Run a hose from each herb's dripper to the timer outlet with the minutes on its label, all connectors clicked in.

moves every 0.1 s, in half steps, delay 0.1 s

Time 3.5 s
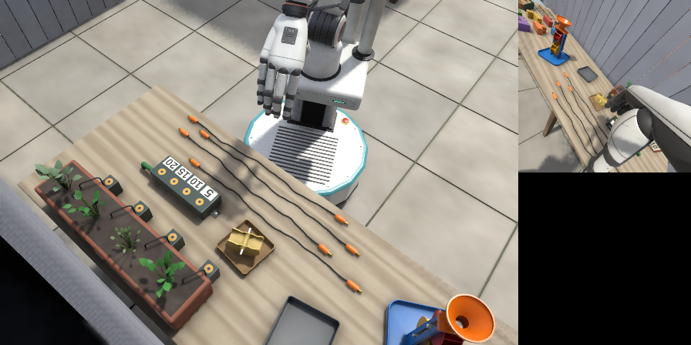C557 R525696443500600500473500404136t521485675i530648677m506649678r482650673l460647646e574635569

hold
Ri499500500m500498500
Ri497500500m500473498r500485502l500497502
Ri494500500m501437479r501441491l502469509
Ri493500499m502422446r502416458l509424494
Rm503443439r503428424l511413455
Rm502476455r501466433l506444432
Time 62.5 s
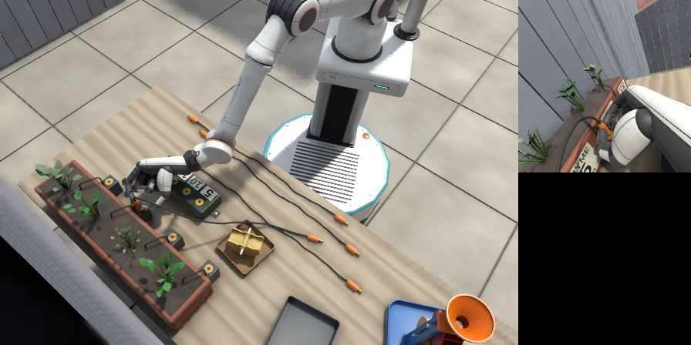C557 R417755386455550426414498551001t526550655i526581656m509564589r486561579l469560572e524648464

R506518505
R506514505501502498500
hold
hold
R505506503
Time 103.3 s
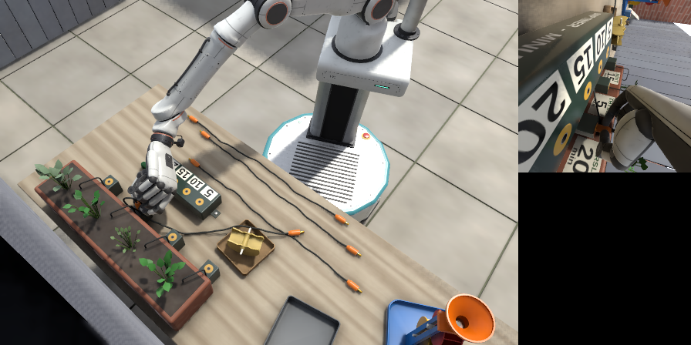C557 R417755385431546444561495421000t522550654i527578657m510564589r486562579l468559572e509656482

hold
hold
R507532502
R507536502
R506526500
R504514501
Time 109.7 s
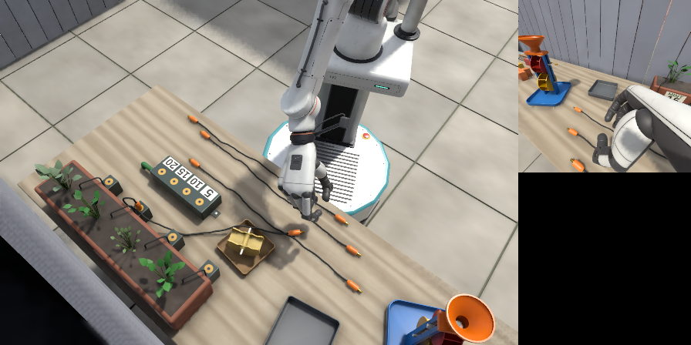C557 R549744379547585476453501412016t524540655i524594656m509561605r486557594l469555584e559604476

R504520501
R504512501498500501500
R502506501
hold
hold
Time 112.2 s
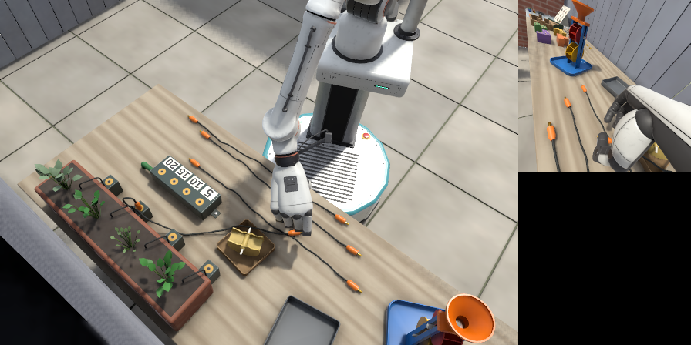C557 R538757377521598495502494400013t524542655i524591657m509561605r486557594l470555584e551615466

R489516499502474520500
R489518499502474520500
R489522499501474518500
R492522500502482512500
R494516500500492506500
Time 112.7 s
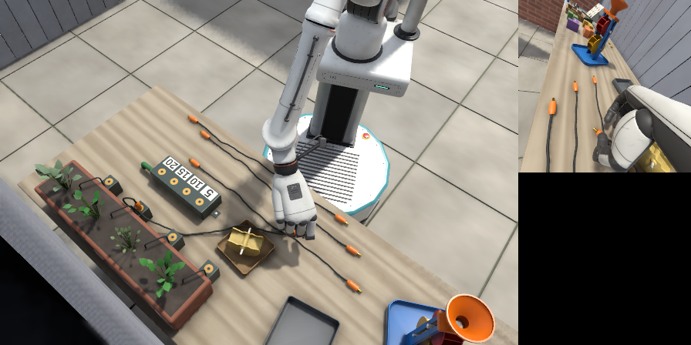C557 R534763377503600499528499404013t524542655i524591657m509561605r486557594l470555584e551619463

R496512501499496502500
R496506501
hold
R501500502
hold
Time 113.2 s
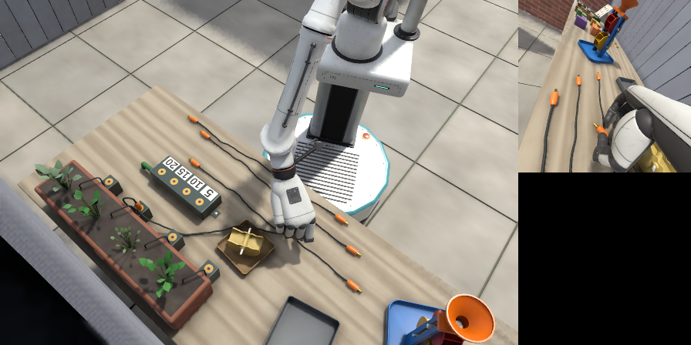C557 R532766376500600499532499405013t524542655i524591657m509561605r486557594l470555584e550621461

hold
R501500502
R500504500
R499506498
R501508498
R501508498
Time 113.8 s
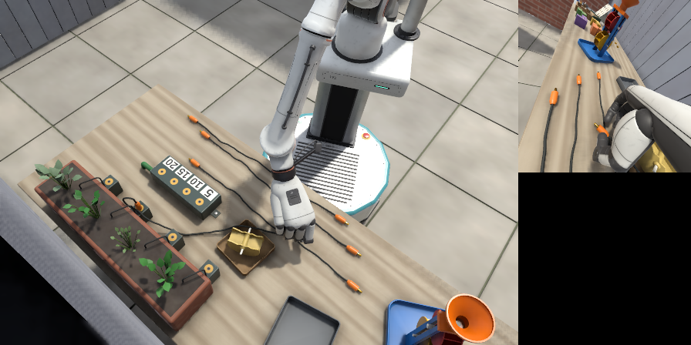C557 R532768376501600499532499405013t524542655i524591657m509561605r486557594l470555584e549622460

R501508498
R499508498
R499510498
R500510500
R501510502
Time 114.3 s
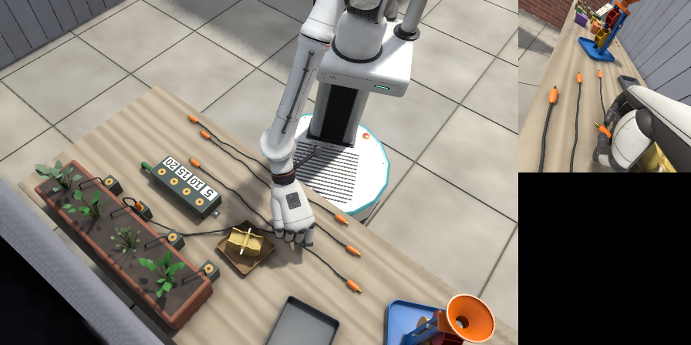C557 R532771375501600499532499405013t524542655i524591657m509561605r486557594l470555584e549624459

R501508502
R501510502
R501510502
R501510502
R501510502
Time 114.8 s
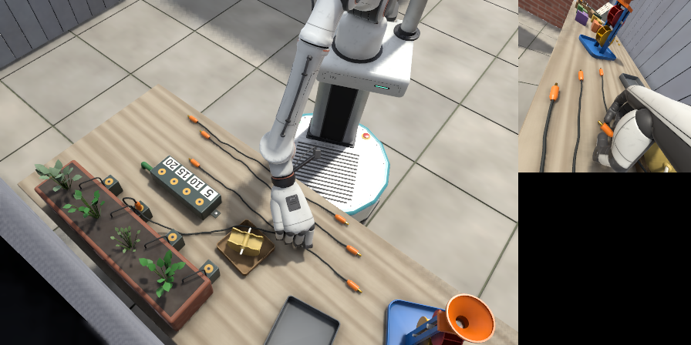C557 R532774375501600499532499405013t524542655i524591657m509561605r486557594l470555584e548627458

R501510502
R501498502
Ri500501501
Ri500501501
hold
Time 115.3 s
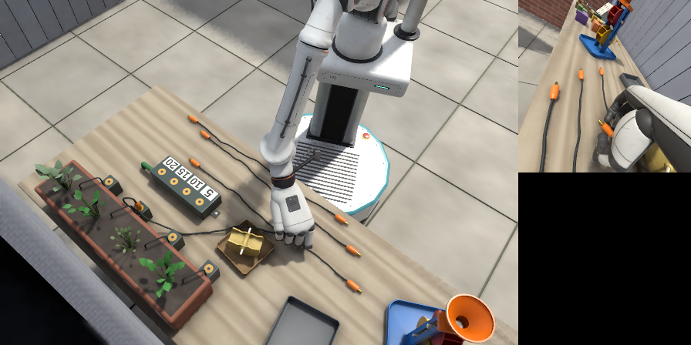C557 R532774375500600499532499405013t524542655i525591656m509561605r486557594l470555584e548627458

hold
hold
R501500502502500501500t500503500i500498500
Rt500505500i500495500
R501502502t500505500
Ri501495500
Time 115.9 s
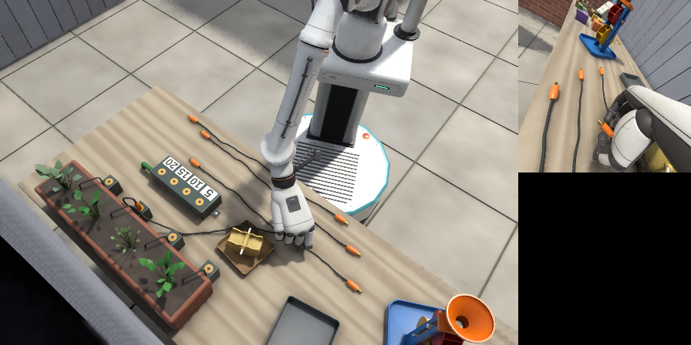C557 R532774375500600500532500405011t525544655i525590657m509561605r486557594l470555584e548627457

R501504504t500502500i500499500
Rt500502500
R501506504t500502500
Rt500503500
Rt500503500
Rt500503500
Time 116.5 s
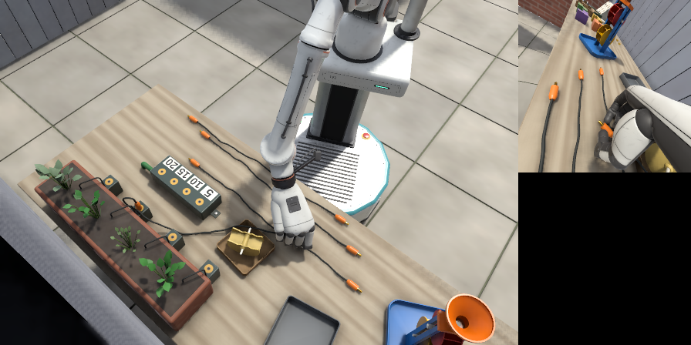C557 R532774375500600500532500405004t525549655i525588656m509561605r486557594l470555584e548627457

Rt500503500
R499504504t500503500
R498498507
R497490509t500501498i500497499r500500499
R491486513502504501500t501507496i502490496m500500496r500500496l501501497
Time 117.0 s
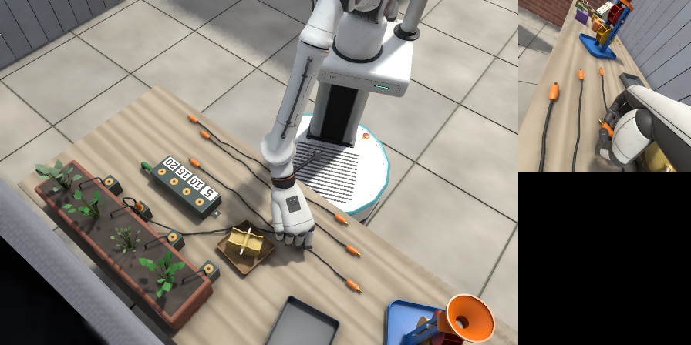C557 R532774375500600500532500405001t525553655i525589657m509561605r486557594l470555584e548627458

R487482519500508500500t502512493i503485493m500499495l501501496
R484488524500518500500t502513493i503485493r500500496
R482494524500526500500t502514493m500500495r500500496l501501496
R483498526500532500500r500500496
R482498524500534500500m500500496r500501496l500501497
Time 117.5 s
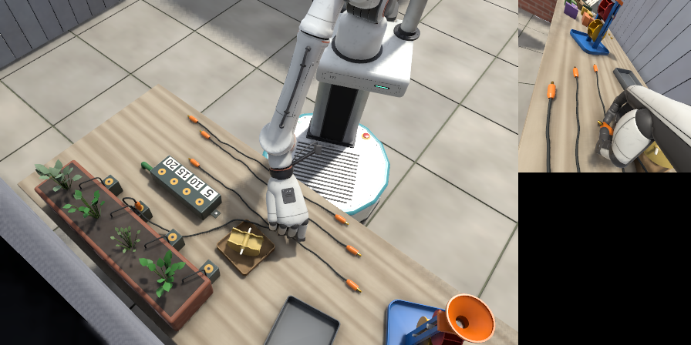C557 R528772380500600500520500402000t525554653i526584655m509561600r486557589l470557580e548622461

R484498524501534502500i502487494m500500496r500501496l500501497
R486498523501534502500m500500496r500501496l500501497
R486498521501534502500m500500496r499501496l500501497
R486500521501534502500m500501496r499501496l500501497
R486498521500534500500
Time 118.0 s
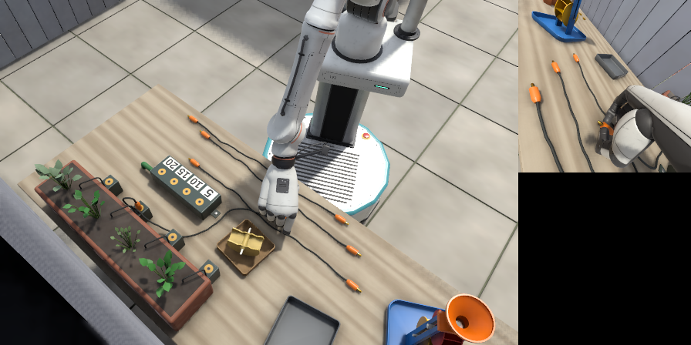C557 R524771386500600500487500401000t524554654i526584655m509561593r486558583l470558575e550618464

R487498521500534500500m500502498r500502498
R486498521501532502500
R484500522501534502500
R480500525501532502500
R479502527502530501500
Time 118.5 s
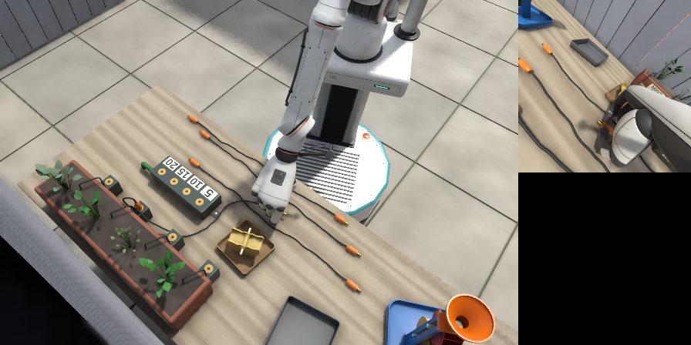C557 R520772392501600500456500410000t524554654i526584655m509563590r486560580l469559573e553615465

R482506524501522502500
R487508519501510502500
R491508513
R494506508501500502500
R496504507
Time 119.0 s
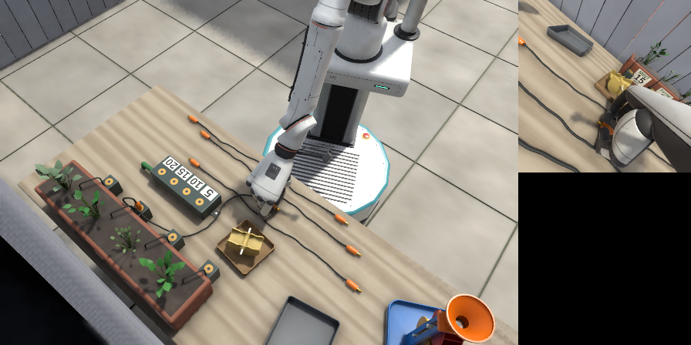C557 R515774397500600500442501418000t524554654i526584655m509563590r486560580l469559573e552616465

hold
hold
hold
Rt501508496i501492497
Rt500501499i500498499
Rt500499500i500501500
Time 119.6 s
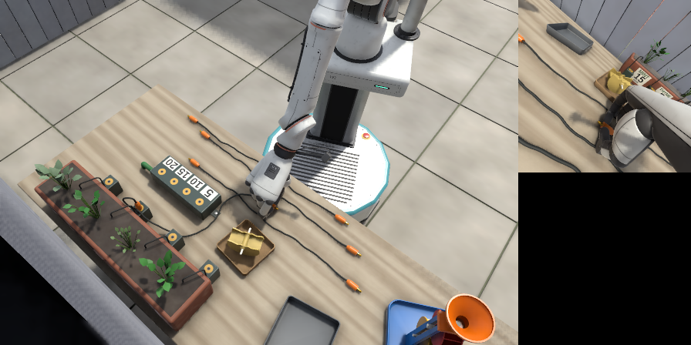C557 R515774398500600501442500418000t524554654i526584655m509563590r486560580l469559573e552616465

Rt500499500i500502500
Rt500498500i500502500
Ri500502500
Rt500489502i499507500m500499505r500499502l500499502
R501496502t501489500m500499508r500499505l501496504
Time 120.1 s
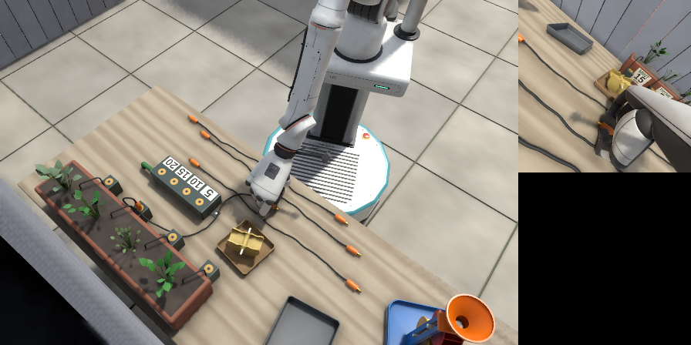C557 R515774398500600501442500418003t524551654i525587656m509563590r486560580l469559573e552616465

R501486502m500500508r500496507l501497507
R501476502498500499500t500496500i499501501m500500509r500498509l501499504
R499478502494500494500i500500501m500500508r500500506l500500503
R495486504490500486500r500501505l500500502
R495488504488500481500r500500503l500500502
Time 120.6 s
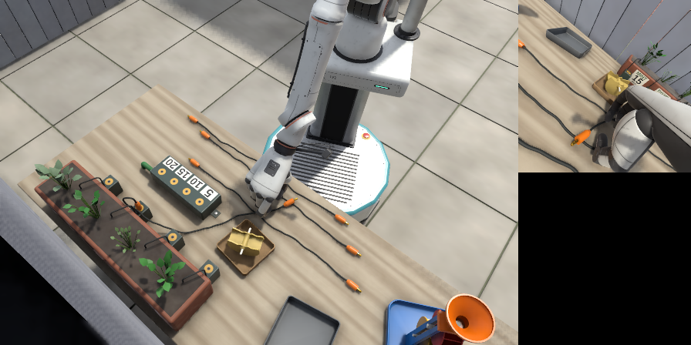C557 R515770398503600498442500418016t524540655i524593657m509562603r486557590l469556579e551614468

R495488506485500479500m500500501r500500503l501500502
R496490507485500477500l501500502
R497492509484500476500l501500502
R497494509483500478500l500500502
R499494511483500478500l500500502
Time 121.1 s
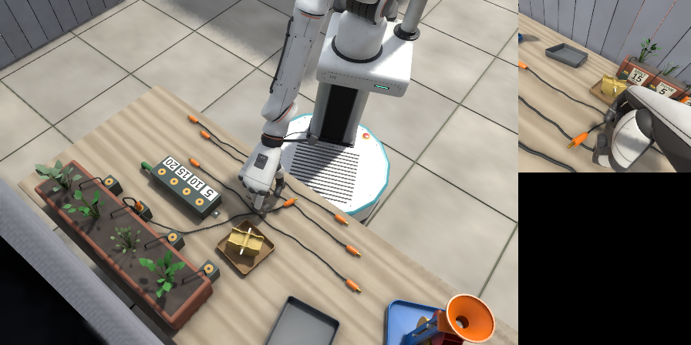C557 R515768398522596484442500418016t524540655i525593657m509562605r486558594l470556583e544615473

R499496511485500477500
R499496511485500479500
R500496513486500481500
R502498512490500486500
R501498510493500490500
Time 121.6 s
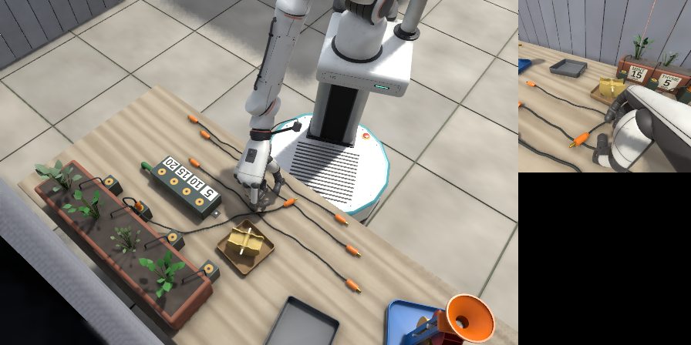C557 R515767400539588472442500418016t524540655i525593657m509562605r486558594l469556584e536618476

R502498506
R500500506497500497500
R502498506
R501498504
hold
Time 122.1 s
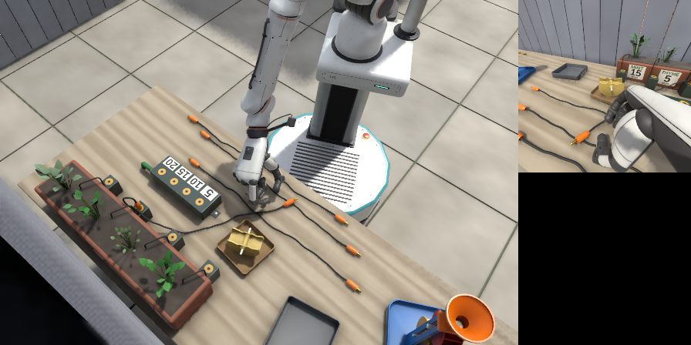C557 R515766401543585469442500418016t524540655i525593657m509562605r486558594l469556584e534619477

hold
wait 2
R506498500500494500500
R513498500500486500500
R512498498500476500500
R510498499500468500500
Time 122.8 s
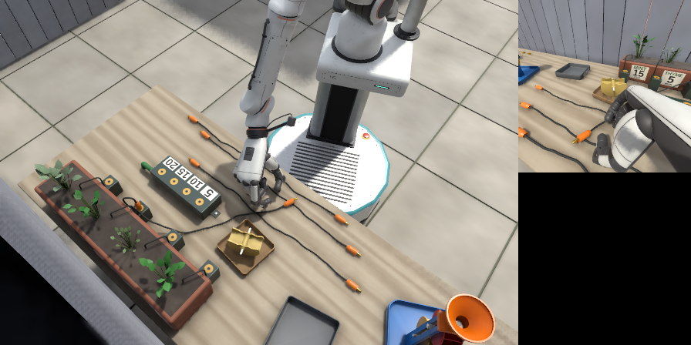C557 R517767401545585473448500414016t524540655i525593657m509562605r486558594l469556584e533620476

R506498498500464500500
R506498498500464500500
R506498498500464500500
R506498498500462500500
R506498498502464499500
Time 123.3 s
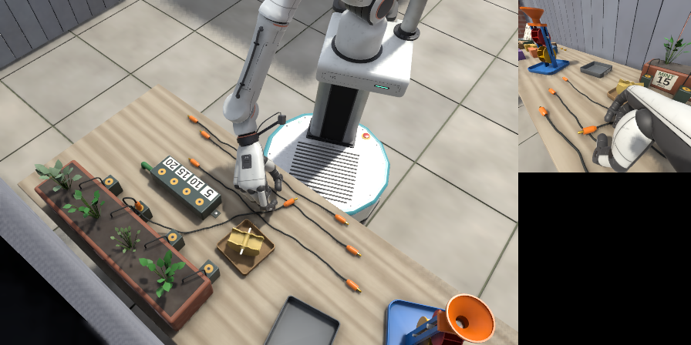C557 R519767401551585488477500403016t524540655i525593657m509562605r486558594l469556584e530625475

R506498498502464499500
R507498496499464498500
R508498498499464498500
R508498498500464500500
R508498498500464500500
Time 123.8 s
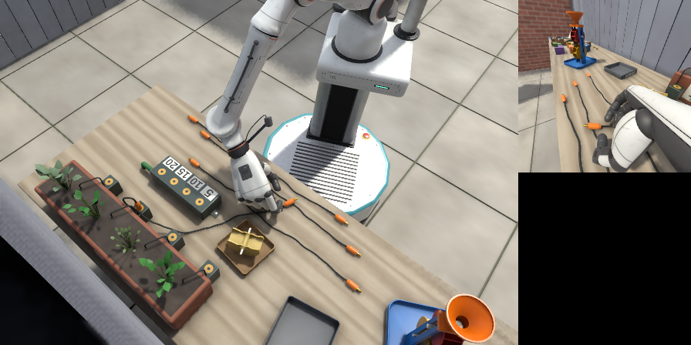C557 R521767401552585507512501401016t524540655i525593657m509562605r486558594l469556584e527633471

R510498497500464500500
R510498497500464500500
R511498496499464498500
R511500496499466498500
R512500498500476500500
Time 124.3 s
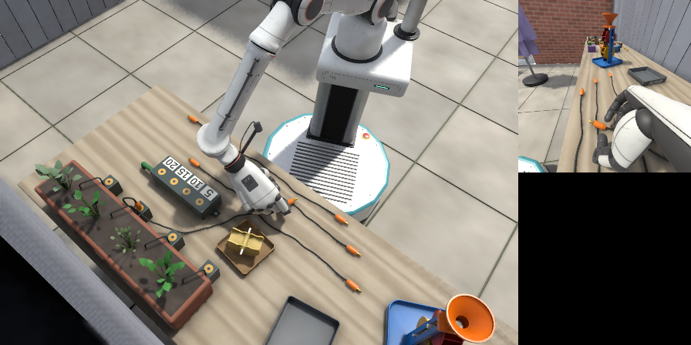C557 R523766401547585524545501411016t524540655i525593657m509562605r486558594l469556584e527642464

R513498500500486500500
R511496501
R513498500
hold
hold
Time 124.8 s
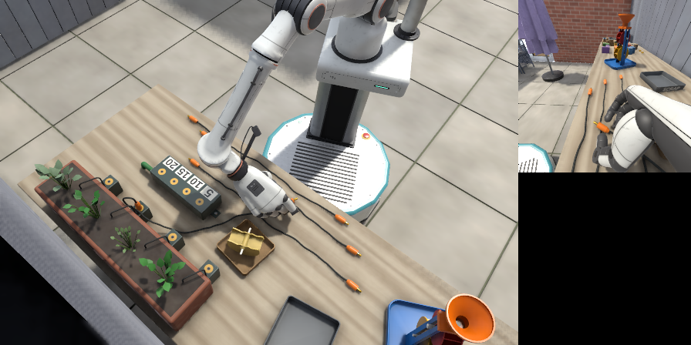C557 R526767401544585530556500417016t524540655i525593657m509562605r486558594l469556584e528645461

R501498502
hold
hold
R504502499
R505506496500502500500
R507508496
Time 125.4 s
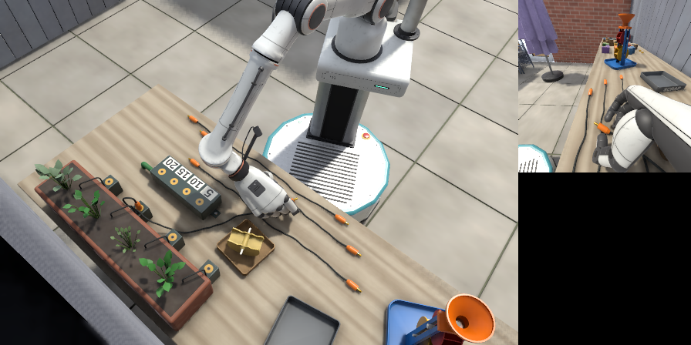C557 R526767401544585530556500417016t524540655i525593657m509562605r486558594l469556584e528645461

R505508496500502500500
R505508496
R505506496500502500500
R507506496
R505508496500502500500
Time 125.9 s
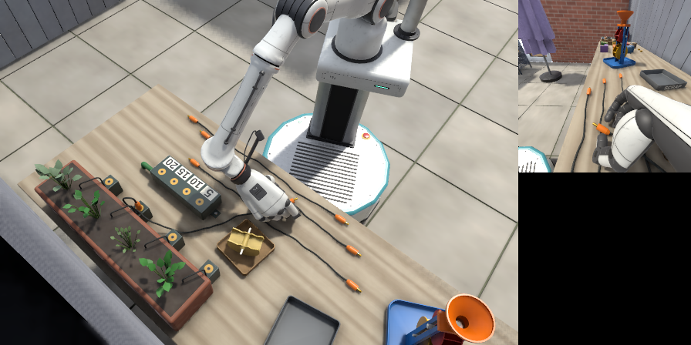C557 R527770399544585530555501416016t524540655i525593657m509562605r486558594l469556584e528647460

R506508498
R504508499
R502510501
R501510502
R501510502
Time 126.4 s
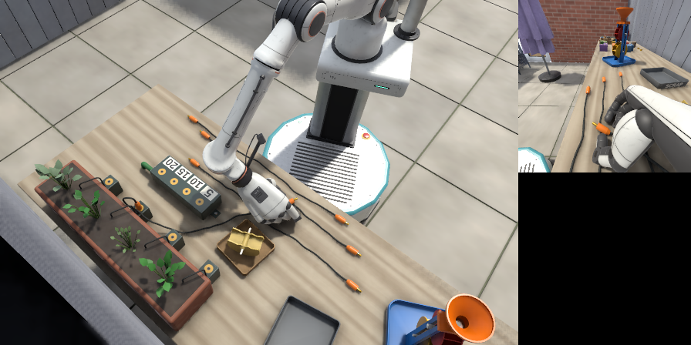C557 R528773399545584529554501416016t524540655i525593657m509562605r486558594l469556584e528649459

R501510502
R501510502
R502496501t499500500
hold
hold
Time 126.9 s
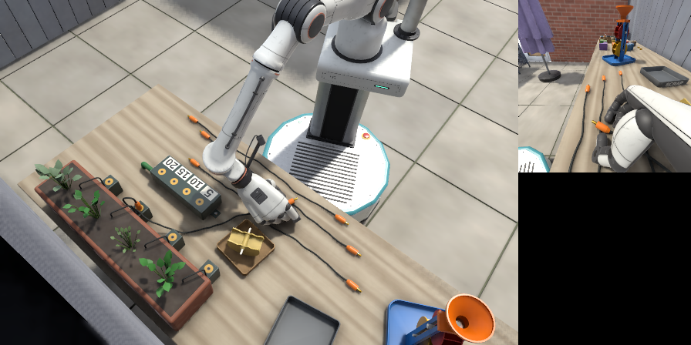C557 R528773399544585530554501416016t524540654i525593657m509562605r486558594l469556584e528649459

hold
R501498502
hold
Rt500504500i500495500
R501500502
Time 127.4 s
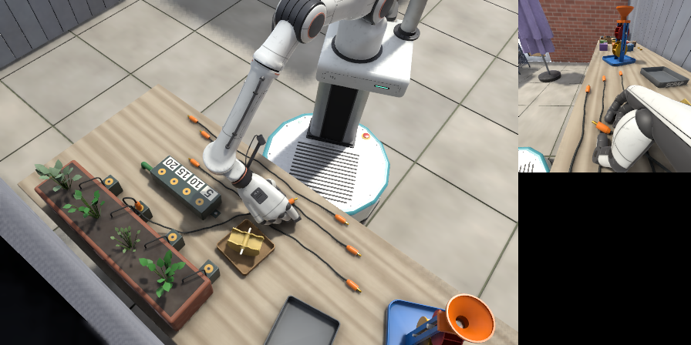C557 R528773399545585529554501416015t524541654i525593657m509562605r486558594l469556584e528649459

Rt500504500i500495500
Rt500503500i501495500
R502500499i501495500
Rt500502500i501495500
Rt500503500i501495500
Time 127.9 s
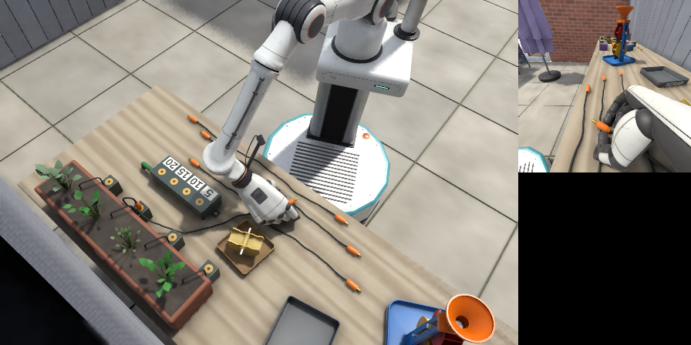C557 R528774399545585529554501416007t525545655i526585657m509562605r486558594l469556584e528649459

Rt499504500i500495500
R501502502i500495500
Rt500505500i500498500
Rt500503499i501496498
Rt500510496i502490495m500500497r500500497l501500497
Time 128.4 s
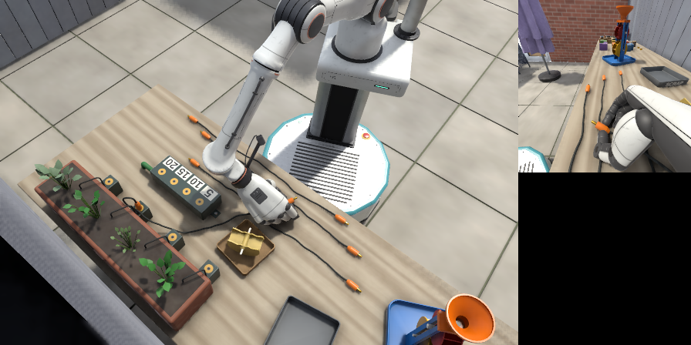C557 R528774399545585529554501416003t525547655i526581657m509562605r486558594l469556584e528649459

R504498501t501516492i503484491m500500495r500500496
R504492501t501517492i503484491r500500496l501501496
R502486501t502517492m500500495r500500496l501501496
R501478502m500500496r499500496
R501476502m500500496r499500496l500501497
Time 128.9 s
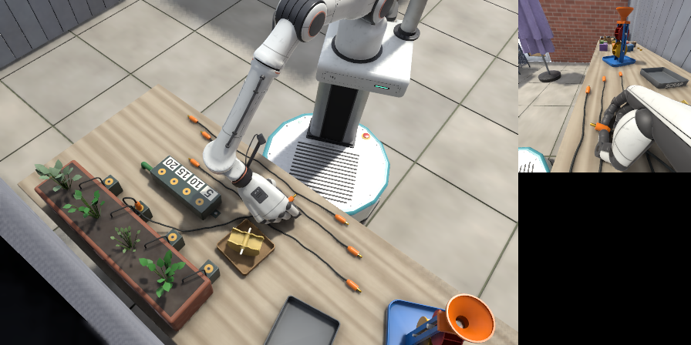C557 R528771399545585529554501416000t524549654i529579657m509562598r486557588l470557579e528647460

R501476502t503516493m500500496r500501496l500501497
R501478502m500500496r500501496l500501497
R501486502m500500496r500501496l500501497
R501492502m500501496r500501496l500501497
hold
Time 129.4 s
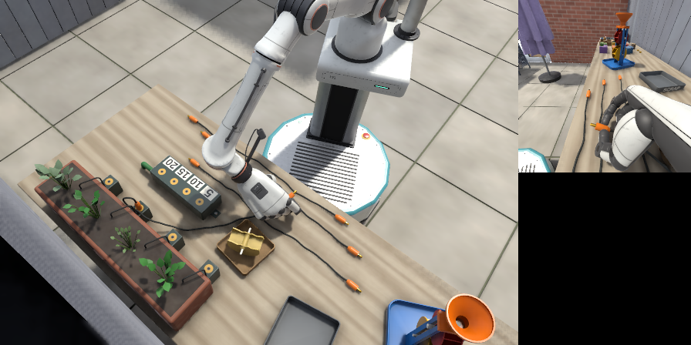C557 R528767399545585529554501416000t524549654i529579657m509562592r486558582l469559574e529644461

Rm500501497r499502498l500501498
hold
hold
R495480504498504501500t504523489i502478486m500501500r500501500
R489460505494510500500t504525487i502476484
R484450509489522499500t504526487i503475484r500501499
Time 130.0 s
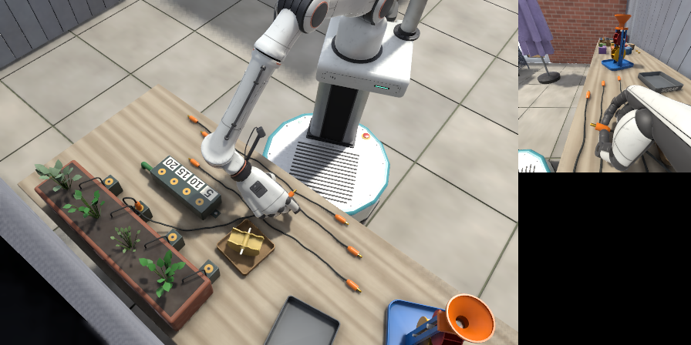C557 R526763399546585526551499414000t523550654i527578656m509564589r486560580l469560572e529640463

R485456513487530500500
R485456513487534500500
R487456512486536502500t506526486
R489458512487536504500
R491460511489534505500
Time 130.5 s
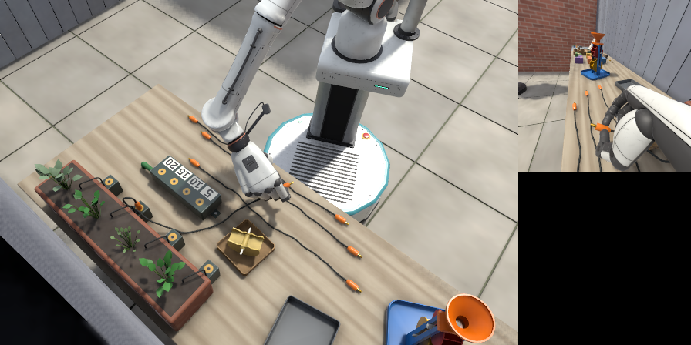C557 R523752400549587502525489404000t522550654i527578657m509564589r486561579l469560572e530627473

R488460510490534507500
R488460510490534509500
R486460510491532513500
R485460511495532516500
R483462512495534518500
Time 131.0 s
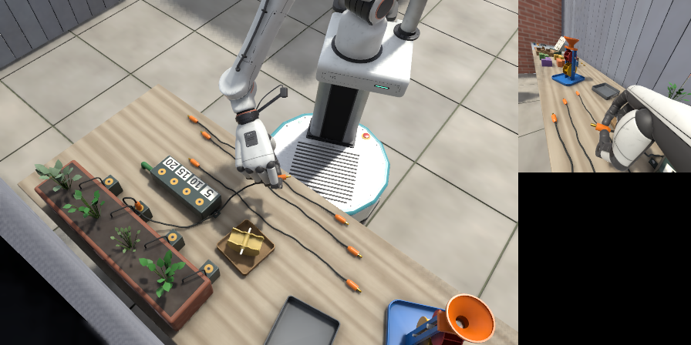C557 R518742401537590480494480402000t523550654i527578657m509564589r486561579l469560572e538611484

R481466512498532520500
R474468512500530521500
R467472510500530521500
R462476512503530522500
R456482513507530523500
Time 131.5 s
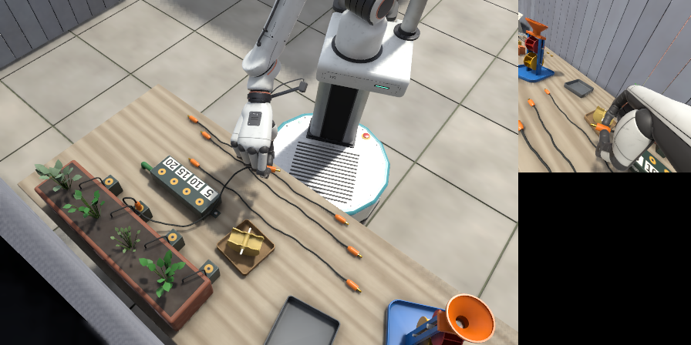C557 R508734404510595471467475409000t523550654i527578657m509564589r486561579l469560572e554598494

R447486512509530522500
R439492512509530522500
R433496514511526524500
R429498515511524524500
R427496514510520524500
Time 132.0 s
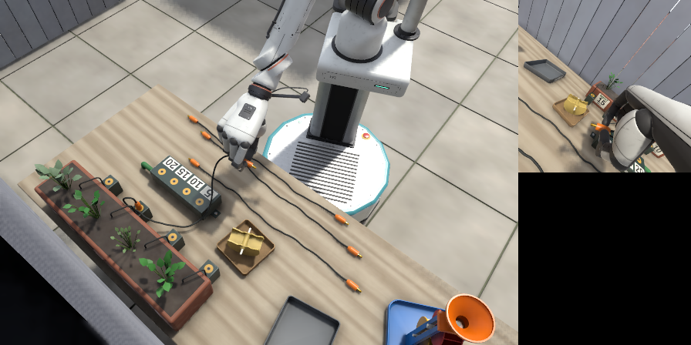C557 R490732409484597480449475418000t523550654i527578657m509564589r486561579l469560572e558596494

R423496515511518528500
R425498515512514532500
R431500513515512535500
R435500512517510536500
R442502509519508536500
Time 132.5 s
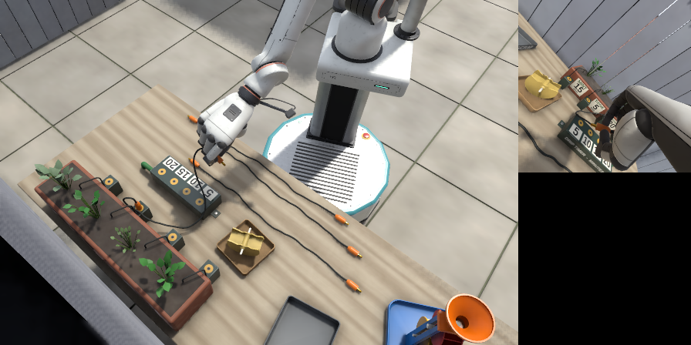C557 R471732413460591493446470421000t523550654i527578657m509564589r486561579l469560572e555598491

R446500508521508535500
R448502508525508534500
R449502505526508532500
R451502505526510530500
R451502505528510529500
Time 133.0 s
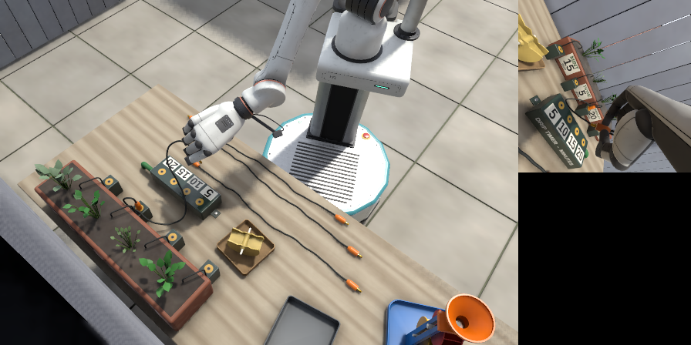C557 R454733417435574517449473419000t523550654i527578657m509564589r486561579l469560572e550606480

R451502505530512529500
R449504503529512527500
R449506503528514523500
R445512506529516520500
R443520505529518520500
